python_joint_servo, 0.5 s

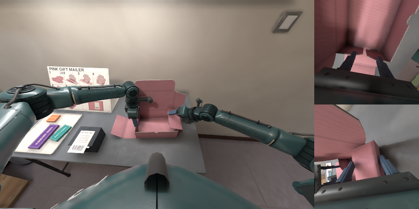R joints 47 48 -69 107 51 -41 68, 509 -111 87, 50 51 -70, 2 -81 -58, 74. L joints 81 29 -98 87 84 -78 -30, 481 115 83, -3 -1 -100, -100 0 3, 61. Torso joints 382. Base. Head 0 44. Camera 109 -1 564, 72 0 -69, 0 -100 0
right.servo_j([0.827, 0.846, -1.210, 1.859, 0.890, -0.707, 1.179])
right.gripper.move(0.074)
left.servo_j([1.413, 0.500, -1.718, 1.526, 1.472, -1.355, -0.523])
left.gripper.move(0.061)
torso.move(0.382)
base.move(0.000, 0.000, 0.000)
head.move(-0.001, 0.768)

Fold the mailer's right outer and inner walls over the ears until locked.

right.servo_j([0.829, 0.806, -1.219, 1.831, 0.873, -0.717, 1.171])
right.gripper.move(0.063)
left.servo_j([1.391, 0.495, -1.729, 1.511, 1.466, -1.337, -0.533])
left.gripper.move(0.062)
